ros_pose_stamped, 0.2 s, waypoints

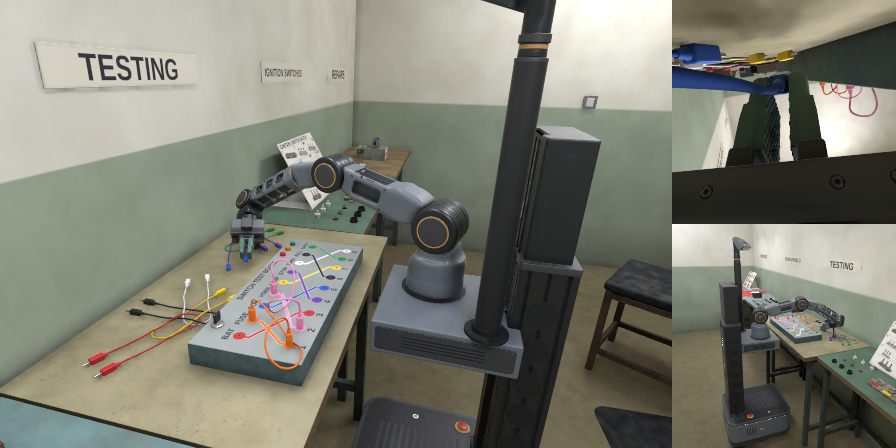R 593 -9 47, -30 79 -54, -93 -38 -3, 11. Base. Camera 35 958 532, 27 -90 -34, -96 -29 2
pose: {position: {x: 0.5926, y: -0.0087, z: 0.0473}, orientation: {x: -0.731, y: 0.484, z: 0.392, w: 0.278}}
gripper: {position: 0.0109}
base: {forward: 0.0000, left: 0.0000, turn_left: 0.000}

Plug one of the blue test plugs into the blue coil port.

pose: {position: {x: 0.5763, y: 0.0135, z: 0.0724}, orientation: {x: -0.775, y: 0.465, z: 0.343, w: 0.256}}
gripper: {position: 0.0000}
